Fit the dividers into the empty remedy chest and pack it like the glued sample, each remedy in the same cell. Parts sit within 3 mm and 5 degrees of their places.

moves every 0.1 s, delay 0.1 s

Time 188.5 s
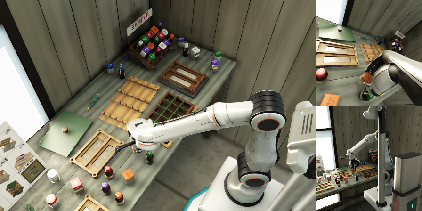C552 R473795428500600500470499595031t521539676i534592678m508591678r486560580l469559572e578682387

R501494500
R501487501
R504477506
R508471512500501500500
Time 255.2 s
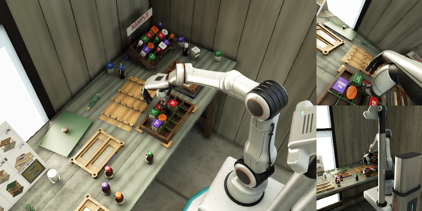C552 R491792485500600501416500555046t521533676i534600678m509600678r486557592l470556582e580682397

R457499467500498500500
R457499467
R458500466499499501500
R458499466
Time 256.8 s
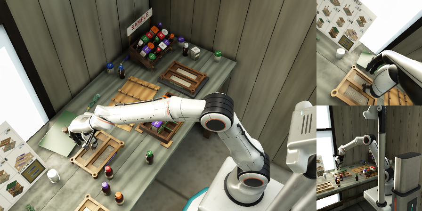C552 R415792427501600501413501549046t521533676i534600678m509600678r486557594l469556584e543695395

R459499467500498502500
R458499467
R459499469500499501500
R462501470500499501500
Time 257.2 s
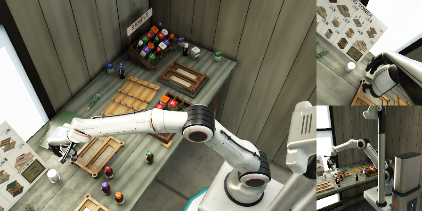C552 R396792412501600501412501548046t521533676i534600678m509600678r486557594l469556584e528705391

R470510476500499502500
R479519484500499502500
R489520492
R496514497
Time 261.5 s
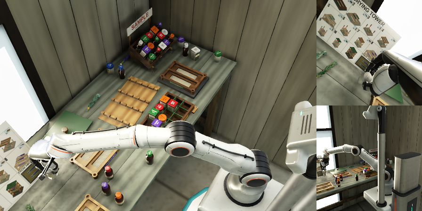C552 R381796400500600501412500547031t522539676i534593677m509591678r486558581l469559573e516719387

hold
R502495501
R502488501r500502499
R506478504
R513469508
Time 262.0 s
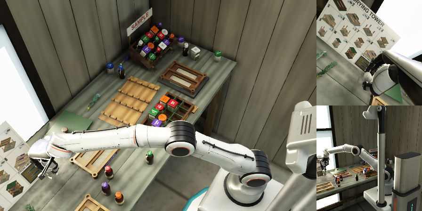C552 R381794401500600501412500547031t522539676i534593677m509591678r486560580l469560572e517718387

R523469516
R535479525500501500500
R543489532
R546495533500501499500
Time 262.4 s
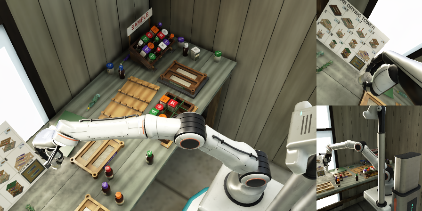C552 R391783408499600501412499547031t522539676i534593677m509591678r486561579l469560572e526707389

R545498532
R545500532500501499500
R546499533
R547498533500501498500
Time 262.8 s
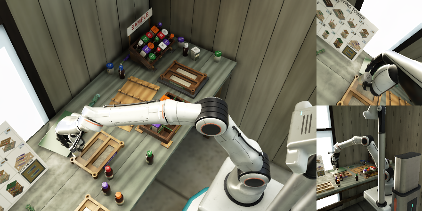C552 R410782422499600501412499548031t522539676i534593677m509591678r486561579l469560572e542695393

R547499533500502498500
R545499532
R545499533
R546498534500501499500
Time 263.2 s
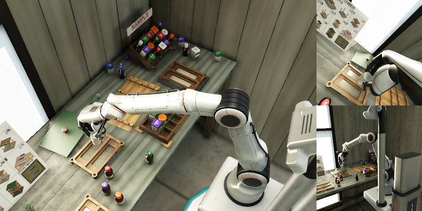C552 R430782436500600501413499550031t522539676i534593677m509591678r486561579l469560572e557687395

R546499533
R546499533500501499500
R546499533500501499500
R546499533
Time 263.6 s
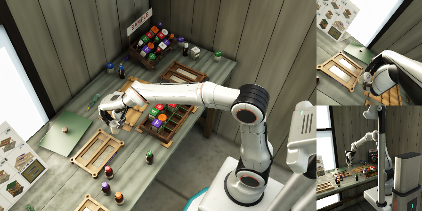C552 R450782451500600501414499551031t522539676i534593677m509591678r486561579l469560572e570684395

R545499532500501498500
R545498532
R545499532500501499500
R546499534500502499500
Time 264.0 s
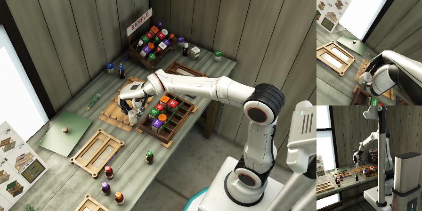C552 R470782465500600501414500552031t522539676i534593677m509591678r486561579l469560572e579682394

R545499533
R545499533
R544499532501501499500
R545499533
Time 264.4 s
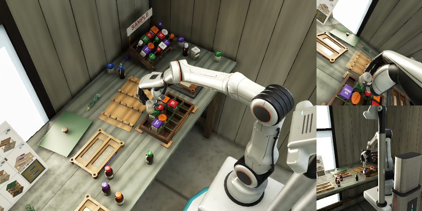C552 R490782480500600500415500553031t522539676i534593677m509591678r486561579l469560572e583681392

R545500532500501499500
R545500533
R543503531500501499500
R539507528
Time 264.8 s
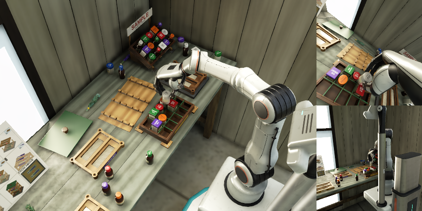C552 R510782494500600500416500554031t522539676i534593677m509591678r486561579l469560572e585681394

R529515521500501498500
R516522512
R506523504501501499500
R502519500
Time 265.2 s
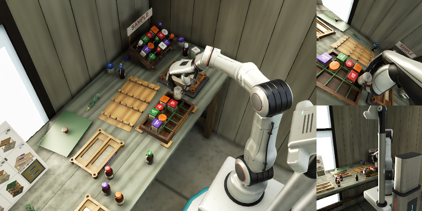C552 R523788504501600500416501555031t522539676i534593677m509591678r486561579l469560572e584682401

R501512499
hold
R500500499
hold
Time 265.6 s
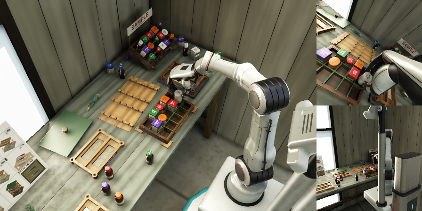C552 R523794504501600501417501555031t522539676i534593677m509591678r486561579l469560572e583683403

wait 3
R500499499
hold
R500499499
Rt500516496i499492498
hold
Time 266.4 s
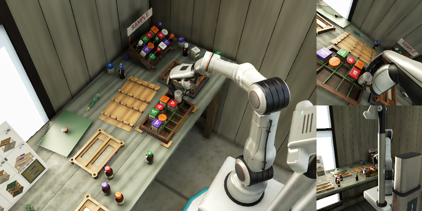C552 R523794504502600501417501555031t522539676i534593677m509591678r486561579l469560572e583683403

R500500499
R500503499
R500507499
R501512500
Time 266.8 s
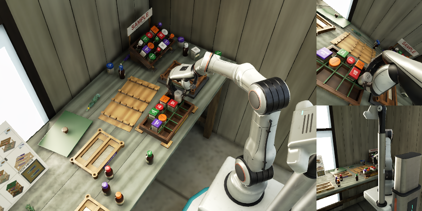C552 R523795504502600501417501556031t521539676i534593677m509591678r486561579l469560572e583683403

R501517500
R500517499
R500513499
R501509499
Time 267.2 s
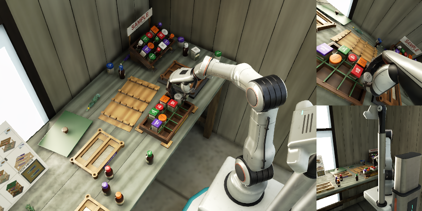C552 R523802504502600501417501555031t521539676i534593677m509591678r486561579l469560572e582684406

R501506499
R500502499500500501500
R500499500
hold
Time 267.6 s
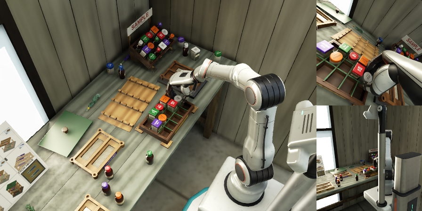C552 R523805504501600501417501555031t521539676i534593677m509591678r486561579l469560572e581684408

hold
Rt501512498i499494499m500494498
Rt500504499i500498499m500498499
Rt500499500i500501500m500501500
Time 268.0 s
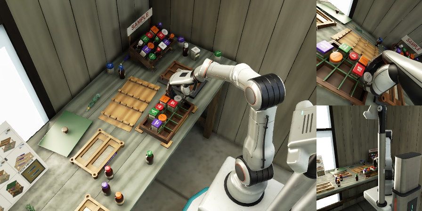C552 R523805504501600501417500555031t521539676i534593678m509591678r486561579l469560572e581684408

Ri500502500
Rt500499500i500502500m500502500
Rt500498500i500503500m500503500
hold
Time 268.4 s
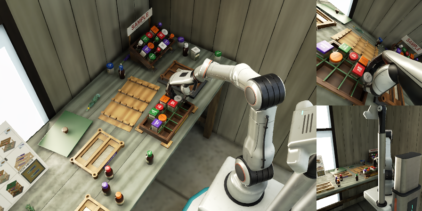C552 R523805504501600501417500555036t521537677i534595678m509594678r486561579l469560572e581684408

Ri500501500
Rm500502500r500499502l500499502
R501496499m500502500r500499506l501497508
R501490499i500501500r500498506l500498505
R500481499r500495506l501497505
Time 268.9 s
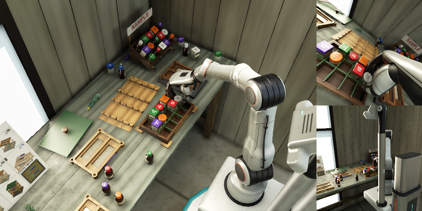C552 R523805504501600501417500555040t521535676i534597678m509597678r486560582l469558575e582684407

R500475499t501500500r500497506l501498504
R500472500r500498505l501498504
R501472500
R501479500r500500503l501500502
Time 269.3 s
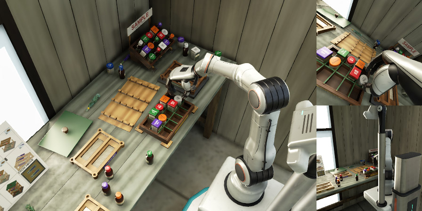C552 R523795504501600501417500555041t521535676i534598678m509597678r486556590l470555581e583683403

R500488499l501501502
R500494500r500501502
Rl500501501
Rl500500501
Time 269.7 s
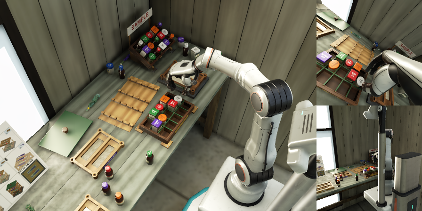C552 R523788504501600501417500555041t521535676i534598678m509597678r486557593l470555584e584682400

R500500499
hold
hold
B500497500
B499489500
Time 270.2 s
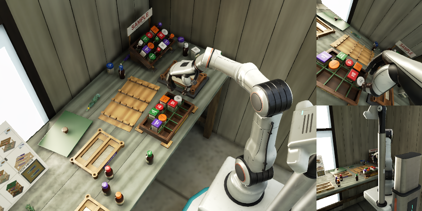C552 R523788504501600501417500555041t521535676i534598678m509597678r486557594l470555585e584682400

B497478500
B495467500
B494457500
B493448501
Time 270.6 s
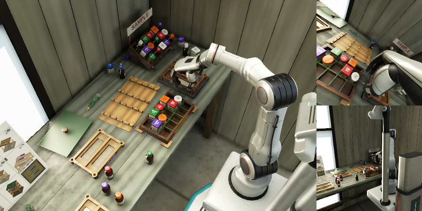C552 R530788512501600501417500555041t521535676i534598678m509597678r486557594l470555585e590682407

B492442501
B491439500
B491437500
B491437500
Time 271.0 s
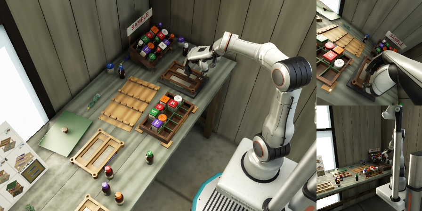C552 R548788532501600501417500555041t521535676i534598678m509597678r486557594l470555585e607682425

B492440500
B493445500
B493451501
B494460501
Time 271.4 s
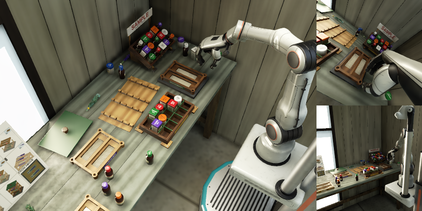C552 R565788552501600500417500555041t521535676i534598678m509597678r486557594l470555585e624682446

B496470500
B498481500
hold
hold
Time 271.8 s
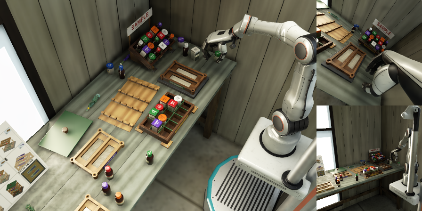C552 R573788560501600500417500555041t521535676i534598678m509597678r486557594l470555585e633682456

hold
hold
hold
R502500504501499500500t500497500i500502500m500503500
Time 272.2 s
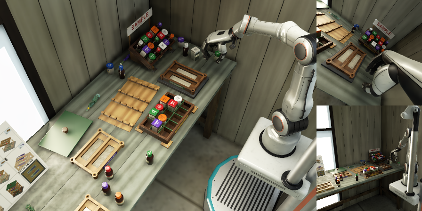C552 R572788560501600501417500555041t521535676i534598678m509597678r486557594l470555585e633682456

R505500510502498499500
R509501519503497498500t500498500
R513503527504495497500
R516503535505494497500
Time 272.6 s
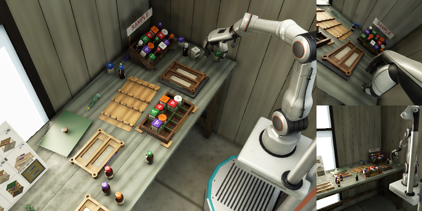C552 R575789566503600504415500552046t521533677i534600678m509600678r486557594l470555585e633683459

R518504540507493497500
R519506540507493497500
R518508536507494497500
R513515528506495498500
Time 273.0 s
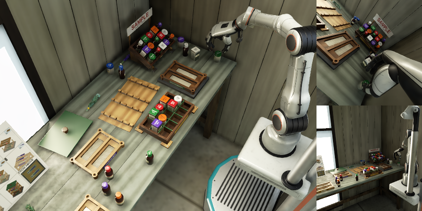C552 R583791584507599513409501542046t521533677i534600678m509600678r486557594l470555585e632686472

R508521518504497499500
R504519508
R502512501502500500500
R501505499
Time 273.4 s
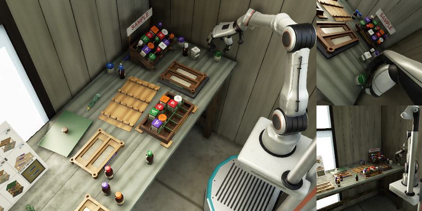C552 R586800592508598517408500539046t521533677i534600678m509600678r486557594l470555585e631690481

hold
R500499499
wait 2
R500502499
R500506499
